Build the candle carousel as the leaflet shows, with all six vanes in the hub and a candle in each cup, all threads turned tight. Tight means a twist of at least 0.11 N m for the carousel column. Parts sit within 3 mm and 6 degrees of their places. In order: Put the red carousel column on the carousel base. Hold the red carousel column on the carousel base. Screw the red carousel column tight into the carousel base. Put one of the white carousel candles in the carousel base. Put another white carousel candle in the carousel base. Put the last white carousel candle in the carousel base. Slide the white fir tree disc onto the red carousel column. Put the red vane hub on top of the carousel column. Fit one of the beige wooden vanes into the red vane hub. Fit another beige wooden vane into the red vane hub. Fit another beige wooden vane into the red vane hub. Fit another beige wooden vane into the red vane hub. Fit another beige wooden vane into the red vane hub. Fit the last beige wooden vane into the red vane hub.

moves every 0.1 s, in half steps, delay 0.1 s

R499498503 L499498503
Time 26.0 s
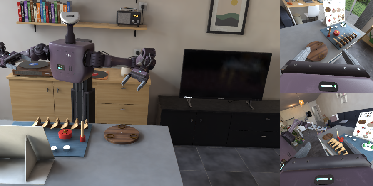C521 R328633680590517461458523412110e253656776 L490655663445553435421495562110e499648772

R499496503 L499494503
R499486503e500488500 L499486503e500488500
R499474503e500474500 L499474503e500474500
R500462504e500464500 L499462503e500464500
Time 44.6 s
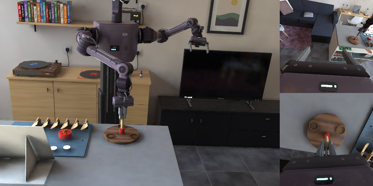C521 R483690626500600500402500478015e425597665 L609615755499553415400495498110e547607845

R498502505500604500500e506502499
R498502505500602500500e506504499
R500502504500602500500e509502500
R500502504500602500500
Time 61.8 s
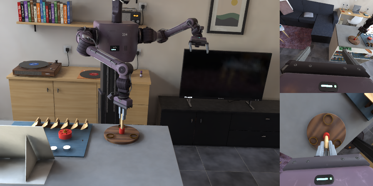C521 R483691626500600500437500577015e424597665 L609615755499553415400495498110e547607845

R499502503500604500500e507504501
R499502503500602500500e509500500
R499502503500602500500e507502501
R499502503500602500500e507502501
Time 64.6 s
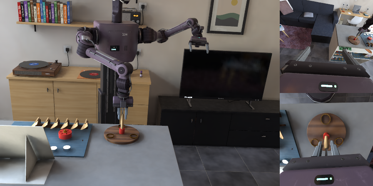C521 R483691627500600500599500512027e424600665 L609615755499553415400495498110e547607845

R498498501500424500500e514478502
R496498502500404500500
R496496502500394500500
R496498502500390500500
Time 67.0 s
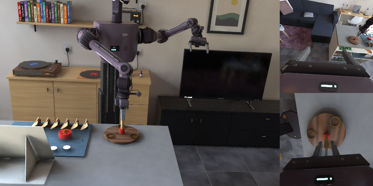C521 R483691627500600500528500404027e428588666 L609615755499553415400495498110e547608845

R498500501500452500500
R497500504500482500500
hold
hold
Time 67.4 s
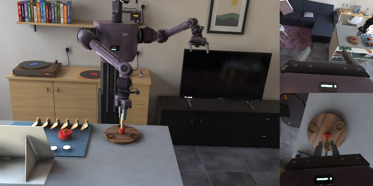C521 R483691627500600500555500416027e428587667 L609615755499553415400495498110e547607845

R498498501500500500473
hold
hold
hold
hold
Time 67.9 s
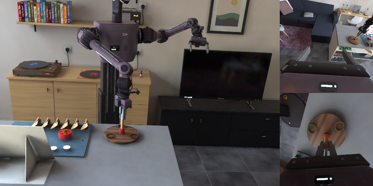C521 R483691627500600500555501416015e428587667 L609615755499553415400495498110e547607845

R496500502
R496502502499502498500
R496502502499520498500
R496502502500544500500
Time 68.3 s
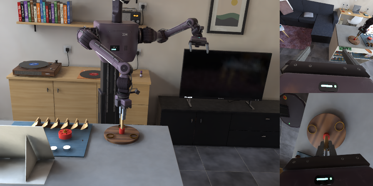C521 R483691627500600500553500415015e428587666 L609615755499553415400495498110e547607845

R496502502500570500500
R496502502500590500500
R496502502500600500500
R496502502500604500500
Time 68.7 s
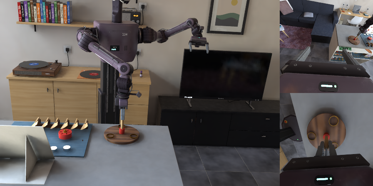C521 R483691626500600500498500400015e427591666 L609615755499553415400495498110e547607845

R496502502500604500500
R496502502500602500500
R497502504500602500500e501516502
R497502504500604500500e500506500
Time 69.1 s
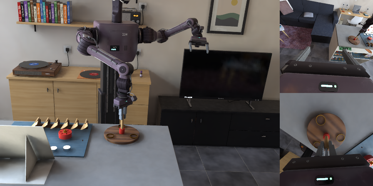C521 R483691626500600500428500431015e425596665 L609615755499553415400495498110e547607845

R497502504500602500500e503504501 Le502498499
R497502504500602500500e505502502
R497502504500604500500
R496502502500602500500e505506502
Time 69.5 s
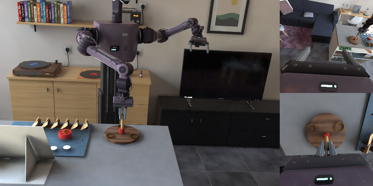C521 R483691627500600500400500503015e425597665 L609615755499553415400495498110e547607845

R496502502500602500500e504502503
R499502503500602500500e505500502
R498502501500602500500e509496500
R498502501500600500500
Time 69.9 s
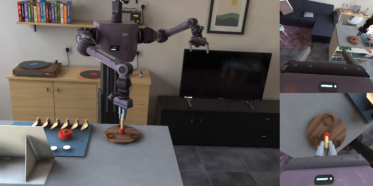C521 R483691627500600500431500573015e425597665 L609615755499553415400495498110e547607845

R498502501500602500500e505504502
R498502501500602500500e507498501
R498502501500602500500
R498502501500602500500e506504499
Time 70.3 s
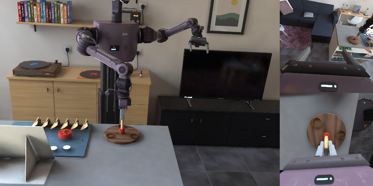C521 R483691627500600500502500600015e425597665 L609615755499553415400495498110e547607845

R498500501500602500500e507494501
R498500501500602500500e506502499
R498500501500602500500e506504499
R498500501500600500500e505504502
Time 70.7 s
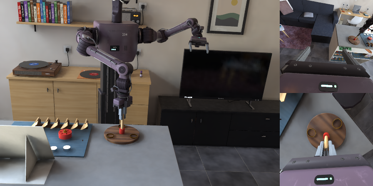C521 R483691627500600500573500569015e424597665 L609615755499553415400495498110e547607845

R498500501500588500500
R497500499500572500500
R497500499500546500500
hold
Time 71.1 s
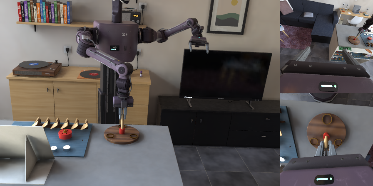C521 R483691627500600500599500514015e424599665 L609615755499553415400495498110e547607845

hold
R496500502500500500500
hold
hold
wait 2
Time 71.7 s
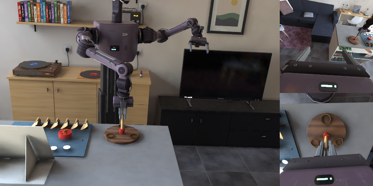C521 R483691627500600500599500510015e424600665 L609615755499553415400495498110e547607845

R496500502500500500512
hold
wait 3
R498498501
R498496501500484500500
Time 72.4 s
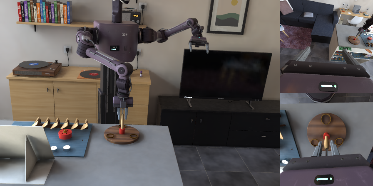C521 R483691627500600500599500510027e424600665 L609615755499553415400495498110e547607845

R498498501500456500500e512482503
R498498501500430500500
R496498502500406500500e513472500
R496498502500394500500
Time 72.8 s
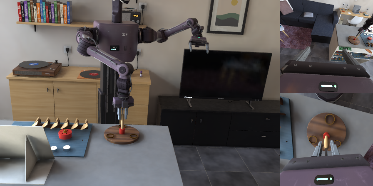C521 R483691626500600500592500540027e425597665 L609615755499553415400495498110e547607845

R496496502500392500500
R496496502500390500500
R496498502500390500500
R496498502500390500500
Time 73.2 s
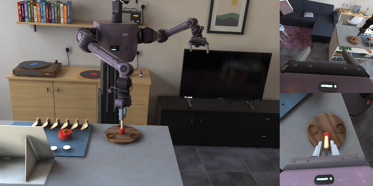C521 R483691627500600500531500595027e426591666 L609615755499553415400495498110e547607845

R496498502500390500500e511492504
R496498502500390500500e502502499
R496500502502390499500e502504499
R496500502500390500500e508498503
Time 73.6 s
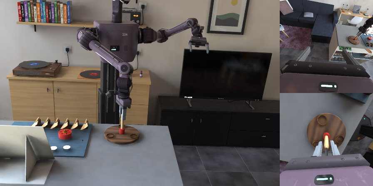C521 R483691627500600500449500586027e427588666 L610615755499553415400495498110e547607845

R498500501500390500500e504502500
R499498503500390500500e502504499
R496498502500392500500e502504499
R496500502500390500500
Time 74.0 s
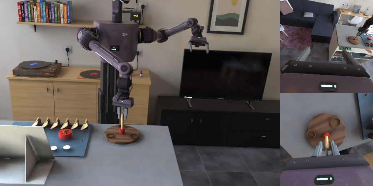C521 R483691627500600500402500519027e427588666 L609615755499553415400495498110e547607845

R496498502500390500500e505496502
R498498501500390500500e503504501
R498498501502390499500e502508499
R498498501502390499500e504504500
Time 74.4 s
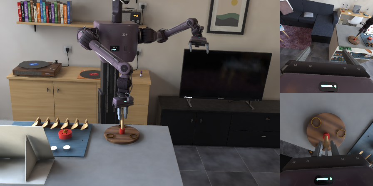C521 R483691627500600500421499439027e428588666 L609615755499553415400495498110e547607845

R496500502500390500500e502500499
R497500504500390500500e502500499
R496498502500390500500e505498502
R496498502500400500500e503502501
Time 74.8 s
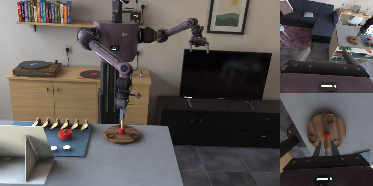C521 R483691627500600500493500400027e428588666 L609615755499553415400495498110e547607845

R498498501500418500500
R496498502500446500500
R496498502500476500500
hold
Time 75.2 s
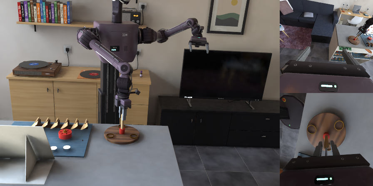C521 R483691627500600500553500415027e428587667 L609615755499553415400495498110e547607845

hold
R496500502502502499473
hold
R497498504500500500500
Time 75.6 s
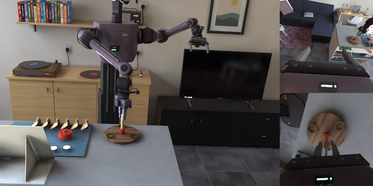C521 R483691626500600500554500416027e428587667 L609615755499553415400495498110e547607845

hold
hold
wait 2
R498500501
R498504501500504500500
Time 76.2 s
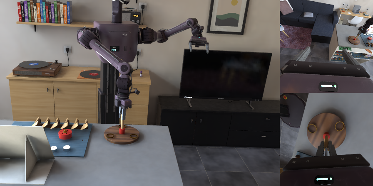C521 R483691627500600500554500416015e428587667 L609615755499553415400495498110e547607845

R496504502500528500500
R498504501500554500500
R498504501500580500500
R498504501500600500500
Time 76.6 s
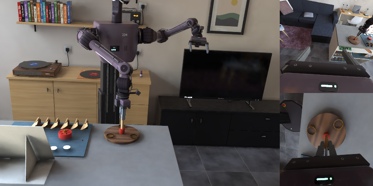C521 R483691627500600500536500407015e428588666 L609615755499553415400495498110e547607845

R498504501500606500500
R498504501500608500500
R498504501500608500500
R498504501500608500500
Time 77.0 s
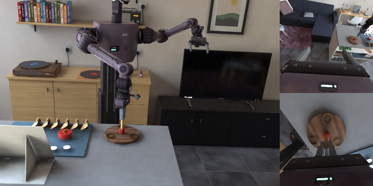C521 R483691627500600500459500409015e426594666 L609615755499553415400495498110e547607845

R498504501500608500500e503514501
R497504499500608500500e507504501
R497504499500608500500e505506502
R497504499500608500500e505504502
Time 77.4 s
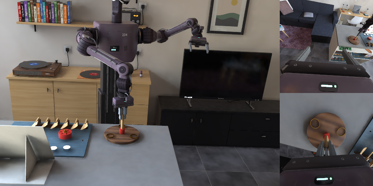C521 R483691627500600500406500467014e425597665 L609615755499553415400495498110e547607845

R497504499500608500500e505502502
R496504500500608500500e504500500
R496504500500608500500e504502500
R496502500500608500500e504502500
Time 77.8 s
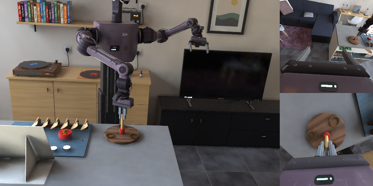C521 R483691627500600500412500547014e425597665 L609615755499553415400495498110e547607845

R496502500500608500500
R496502500500608500500e506504499
R496502500500608500500e509496500
R496502500500608500500
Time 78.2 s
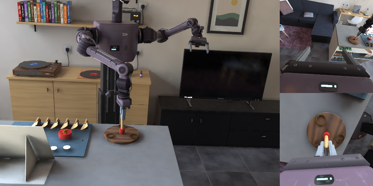C521 R483691627500600500474500597014e424597665 L609615755499553415400495498110e547607845

R494502501500608500500e504506500
R494502501500606500500e507496501
R495502503501606502500e512502501
R495502503500604500500e504504500
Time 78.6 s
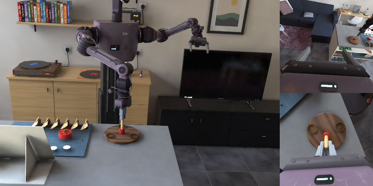C521 R483691626500600500553500585015e424597665 L609615755499553415400495498110e547606845

R496502502500590500500
R496502502500572500500
R496502502500552500500
R496504502500536500500e507506501
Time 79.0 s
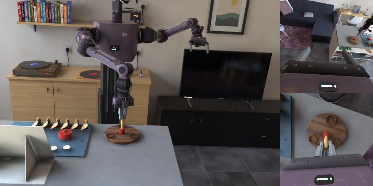C521 R483691627500600500594500533015e424599665 L609615755499553415400495498110e547607845

R496504502500524500500
R496504502500516500500
R496502502500510500500
R496502502500506500500
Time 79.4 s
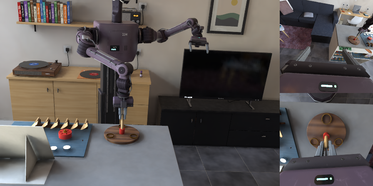C521 R483691627500600500599500513015e424599665 L609615755499553415400495498110e547607845

hold
hold
R496498502
hold
hold
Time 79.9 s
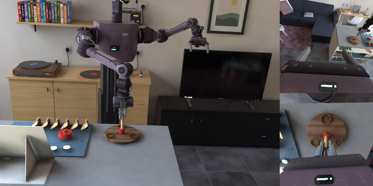C521 R483691627500600500599500511015e424599665 L609615755499553415400495498110e547607845

hold
R496498502500500500540
R496498502500500500540
R496498502500500500540
R498498501500500500538
hold
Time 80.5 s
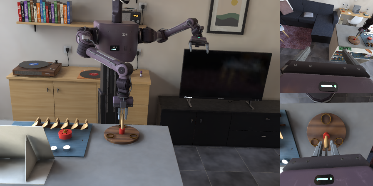C521 R483691627500600500599500511033e424599665 L609615755499553415400495498110e547607845

hold
hold
hold
R495500504500494500500
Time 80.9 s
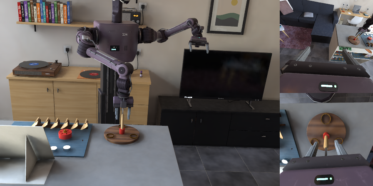C521 R483691626500600500599500511056e424599665 L609615755499553415400495498110e547607845

R495502504504476500500e517490503
R494504505510456502500
R495502507513440505500
R495500507514430506500e563490521
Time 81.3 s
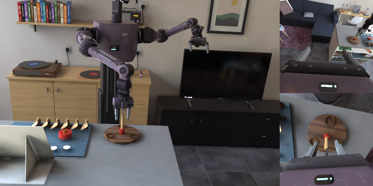C521 R482692627498600505594500534056e427598666 L609615755499553415400495498110e547607845

R492498506513426509500
R489498505511426510500
R489500505511426513500
R488500503509426514500
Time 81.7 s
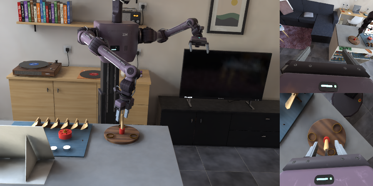C521 R481692628486598511561500579056e441597670 L610615755499553415400495498110e547607845

R490498503505424515500
R487500502503424516500
R487500502502426517500
R488498499499426516500
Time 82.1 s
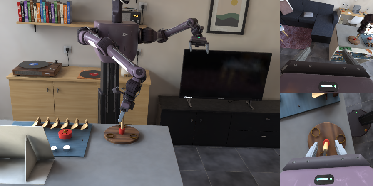C521 R480692628470595502507500600056e452597677 L610615755499553415400495498110e547607845

R490500498496426515500e496482500
R491500495494426516500e486488489
R493498495494426514500e478482486
R497498495491426513500e476474487
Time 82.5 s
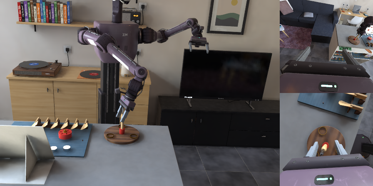C521 R479692626463591479451500587056e450592676 L609615755499553415400495498110e547607845

R498500496488426512500e467482483
R500498496487426511500e448494474
R502498495486426507500e432504469
R503500496485426505500e421510469
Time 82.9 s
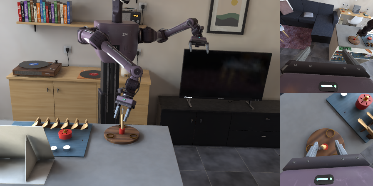C521 R479692625475585453411500546056e441588671 L610615755499553415400495498110e547607845

R505498497484426503500e408518471
R508498498484426499500e402510476
R509498500483426497500e391506486
R509498500483426497500e389502496
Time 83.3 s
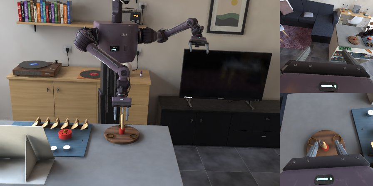C521 R481692625506578437400500490056e421590665 L609615755499553415400495498110e547607845

R508502503484428494500
R507508505487430491500e429490505
R507530505489440492500e444524505
R504552505492454493500e463552502
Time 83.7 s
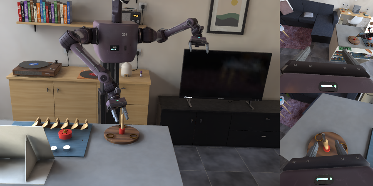C521 R483694625542570442419500442056e401589665 L609615755499553415400495498110e547607845

R502564504496474495500e478570504
R500562500498492496500e487574506
R498552501e495560507
R496538502e495542507
